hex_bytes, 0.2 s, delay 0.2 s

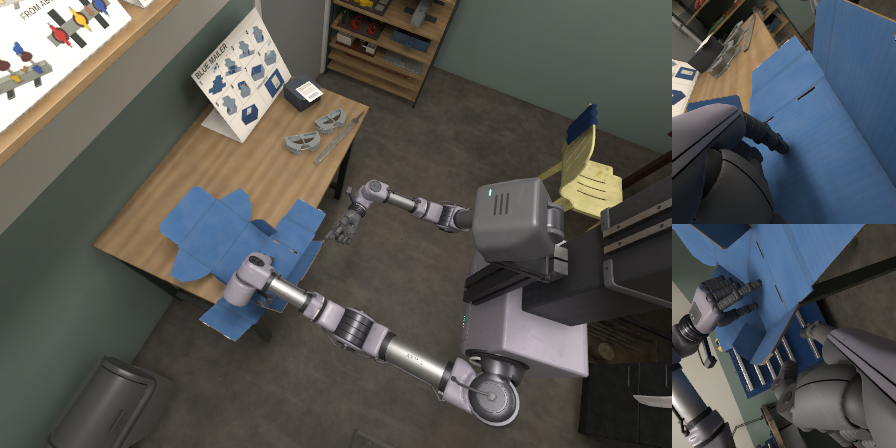R 122 1044 429, -10 -54 -83, -65 66 -36, 0, tips 33 78 96, 30 143 97, 5 40 64, -11 38 59, -27 35 56. L -132 1105 325, -8 100 5, -32 3 -95, 68, tips 15 11 123, 25 -100 126, 5 -44 74, -11 -40 66, -27 -37 59. Base. Camera 1940, 9 90 42, 99 -10 0

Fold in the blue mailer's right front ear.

8007F180D800800800FFF80080080080080080080080080080080080080080080080080080080080080071E800800800800800800800800800800800800800800800800800800
